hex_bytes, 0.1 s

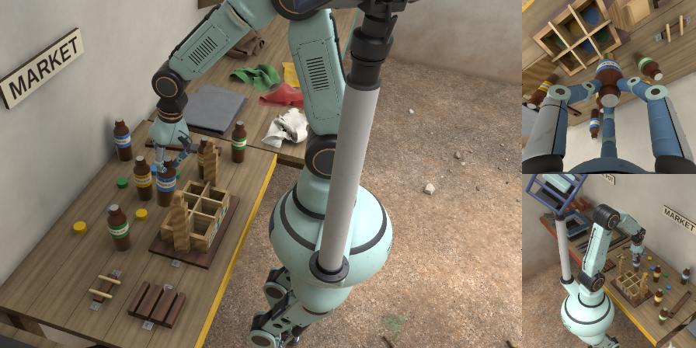R -184 773 830, -11 99 -2, -97 -12 -23, 25, tips 0 -20 146, 19 10 146, -17 10 146. Base. Camera 1041, 6 69 72, 100 -8 0

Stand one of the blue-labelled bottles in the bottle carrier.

8BF7377DA7F9820788ED5800800800800800800800800800800800800
